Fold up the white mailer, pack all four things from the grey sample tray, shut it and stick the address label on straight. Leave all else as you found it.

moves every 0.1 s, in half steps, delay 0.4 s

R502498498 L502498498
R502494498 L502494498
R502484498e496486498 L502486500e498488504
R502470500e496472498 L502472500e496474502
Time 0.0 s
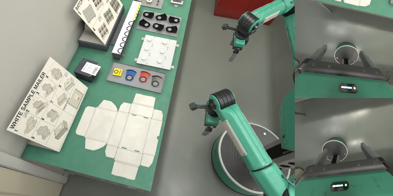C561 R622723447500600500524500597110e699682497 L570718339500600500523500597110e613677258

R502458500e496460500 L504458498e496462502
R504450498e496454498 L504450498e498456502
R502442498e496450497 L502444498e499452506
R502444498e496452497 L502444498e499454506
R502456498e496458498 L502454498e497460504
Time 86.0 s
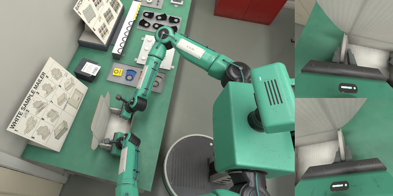C561 R460781378441580511517500598009e528699449 L450777327438578512515497599022e490687242

L500500496498498498493
L500500498498498500494
L500500500498498500495
L500500500498498500495
L500500500500498500495
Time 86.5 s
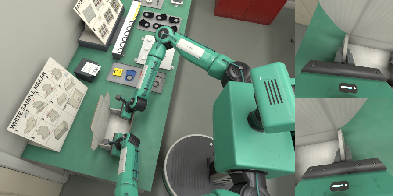C561 R460781377441580510517500599009e528698449 L450776325439579510514499599010e490685241

hold
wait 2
L500518502
L500534502
L500538502
L500542502
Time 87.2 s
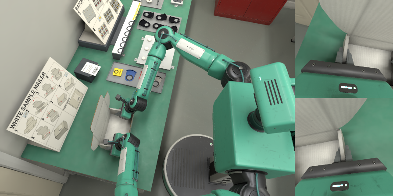C561 R460781377441580510517500599009e528698449 L450777325439578510515499599009e490685241

L500538500
hold
hold
R496500497498498504518 L502518502500496498516
R492476497498494500521e504506502 L502498502500496498521e499492506
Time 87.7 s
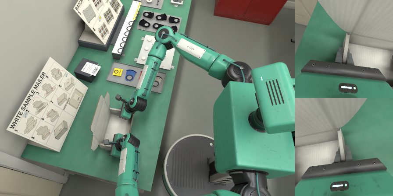C561 R460781377441580510517500599009e528698448 L450779325439578510515500599010e490687242

R496438498499496490500e503458510 L506460501499496490500e502464498
R510406501498496480504e505428509 L510418499496498484500e507434489
R525404507499492474500e514424516 L519400492497504476500e512424480
R535432520501484474504e525446523 L523412489497512474503e515434472
R533464536503474477500 L516440486498524482500
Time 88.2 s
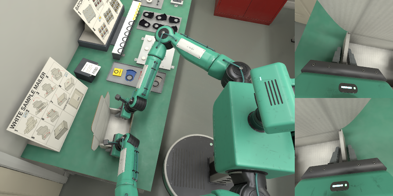C561 R459779377441581509515500599030e528698449 L450780325440580509515499599030e490687242

R532488548506468483504 L510466485501534492500
R535500554508464487500 L510482481502538500500
R535500554509464489505 L510484481504538502500
R537502556507464489500 L510484481504538503500e519492453
R537502556507462489504 L510484481504538503503
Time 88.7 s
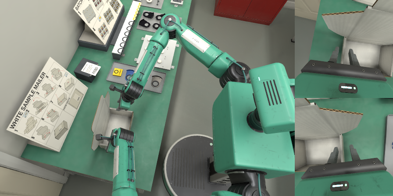C561 R464761381458591503504498600038e534683455 L454759324456589511523499597033e493671235

R535502556507462489500 L510484481502538502500
R535500556509464489504e544492527 L510482481502538502500
R535500556509464489500e541492523 L510484481502538502500
R535500554509464489505e541496523 L512484480504538502500
R535502556507464489500e541502521 L512484480504538502500
